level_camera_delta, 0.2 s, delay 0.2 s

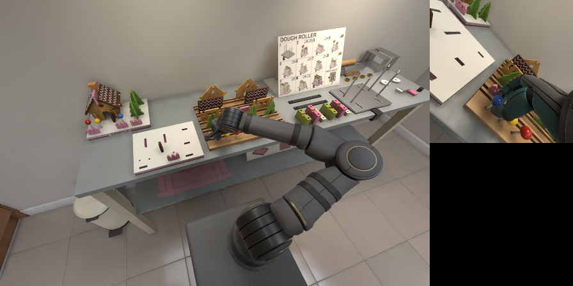R 8 547 465, 1 100 0, -30 0 95, 15, tips 13 26 104, 18 56 105, 3 52 105. Base. Head -18 52. Camera 1472, 0 79 62, 100 0 0

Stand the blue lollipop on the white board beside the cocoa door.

R499490500500500500485t501513495i499490497m500495498 B500500500
